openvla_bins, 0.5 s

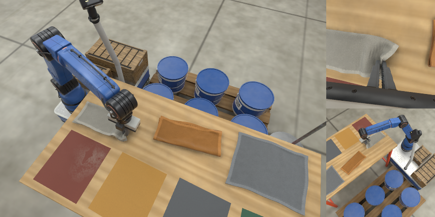R -180 114 938, -12 47 87, 91 40 -10, 7. Camera 1711, 1 -52 -86

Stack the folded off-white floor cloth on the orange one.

130 111 105 125 136 120 11
